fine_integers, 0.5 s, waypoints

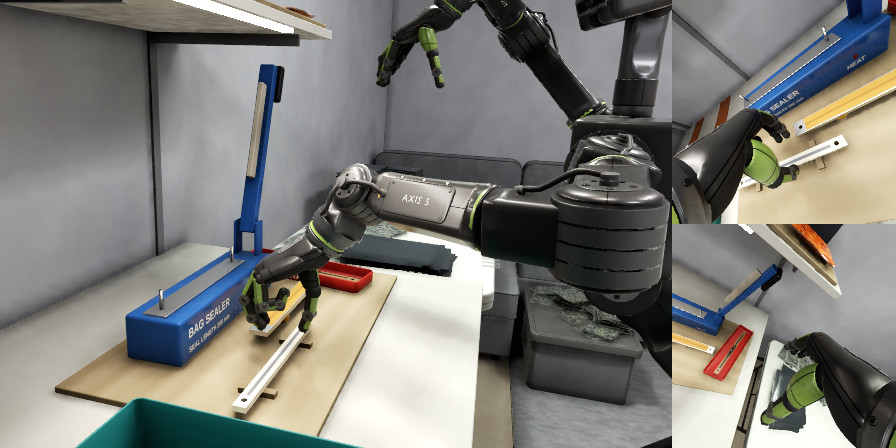R 422 69 405, 0 0 -100, 100 0 0, 96, tips 15 -12 123, 21 106 124, 4 106 125, -13 107 122, -28 104 102. L 430 470 61, 1 0 -100, -94 -34 -1, 44, tips 15 -17 124, 23 -76 126, 6 -76 125, -10 -40 66, -21 -39 59. Base. Camera 39 1050 385, 46 -85 -25, -87 -48 4
42226,6885,40541,22203,22201,-16,9600,1494,-1205,12306,2111,10566,12424,395,10633,12532,-1254,10669,12162,-2815,10436,10223,43031,47013,6131,-25656,18012,-185,4376,1495,-1734,12430,2337,-7590,12562,631,-7630,12486,-983,-4035,6623,-2150,-3921,5941,0,0,0

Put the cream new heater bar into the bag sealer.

42288,6865,40520,22203,22194,-22,9600,1492,-1200,12307,2112,10562,12425,393,10631,12533,-1256,10666,12164,-2816,10434,10224,41433,50245,6156,-24607,19404,-66,4370,1542,-1760,12428,2341,-7609,12564,629,-7649,12491,-985,-4038,6639,-2107,-3937,5901,4,-3,-3
